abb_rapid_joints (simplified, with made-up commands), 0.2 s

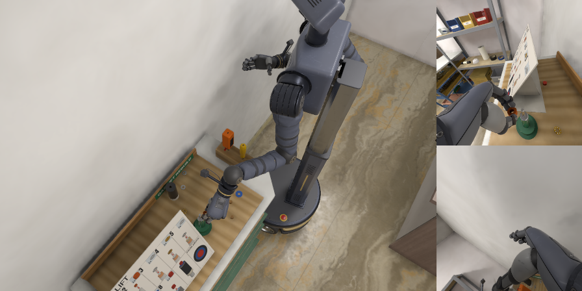R joints -42 12 -3 132 123 -48 -16, 266 -57 379, -5 96 28, 99 1 15, 96, tips 15 -12 123, 21 106 124, 4 106 125, -13 107 122, -28 104 102. L joints -10 -1 63 125 -2 -78 49, 230 595 208, 37 8 -93, 21 -98 0, 12, tips 15 -31 124, 23 -58 125, 6 -58 125, -10 -43 56, -22 -42 51. Torso joints 926. Camera -21 972 1500, 22 -46 -86, -92 -40 -2
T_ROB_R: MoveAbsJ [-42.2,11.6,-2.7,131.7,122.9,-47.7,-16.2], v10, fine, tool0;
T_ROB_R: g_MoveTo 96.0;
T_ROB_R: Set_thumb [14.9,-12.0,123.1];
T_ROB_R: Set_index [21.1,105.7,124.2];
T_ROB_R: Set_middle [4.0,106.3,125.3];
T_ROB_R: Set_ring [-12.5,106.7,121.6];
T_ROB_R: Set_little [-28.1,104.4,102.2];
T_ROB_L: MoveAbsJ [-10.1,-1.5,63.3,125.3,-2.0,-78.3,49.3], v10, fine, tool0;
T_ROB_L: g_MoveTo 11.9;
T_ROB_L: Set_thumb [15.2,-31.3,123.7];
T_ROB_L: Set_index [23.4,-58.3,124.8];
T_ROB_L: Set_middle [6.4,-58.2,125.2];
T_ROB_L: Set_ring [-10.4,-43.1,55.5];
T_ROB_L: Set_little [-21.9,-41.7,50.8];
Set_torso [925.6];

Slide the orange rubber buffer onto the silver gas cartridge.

T_ROB_R: MoveAbsJ [-42.2,11.6,-2.8,131.8,122.8,-47.7,-16.2], v10, fine, tool0;
T_ROB_L: MoveAbsJ [-10.1,-1.3,60.2,125.8,-8.1,-80.5,57.0], v80, fine, tool0;
T_ROB_L: g_MoveTo 0.4;
T_ROB_L: Set_thumb [17.1,-47.5,118.6];
T_ROB_L: Set_index [21.6,-50.5,122.0];
T_ROB_L: Set_middle [5.5,-50.1,122.2];
T_ROB_L: Set_ring [-10.6,-42.9,55.4];
T_ROB_L: Set_little [-21.5,-41.7,50.9];
